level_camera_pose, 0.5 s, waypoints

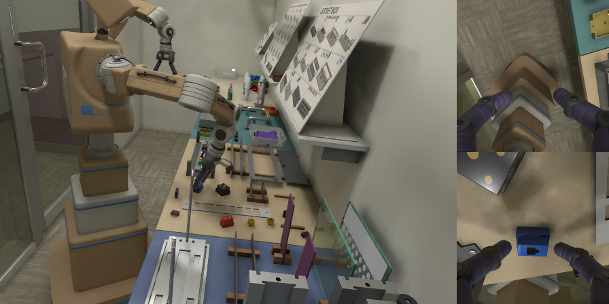R -37 593 1025, -29 95 10, -35 -1 -94, 47, tips 0 -32 146, 0 32 147. L -285 344 1594, 0 100 0, 96 0 -27, 45, tips 0 31 146, 0 -31 146. Base. Camera 627, 5 40 91, 99 -12 0
R491648506471595510465499406047t500500500i500500500 L429586648500600500596500473045t500500500i500500500 B500500500

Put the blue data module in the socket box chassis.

R491649506471595511465500406026t500511500i500488500 L429586648501600500596500473045
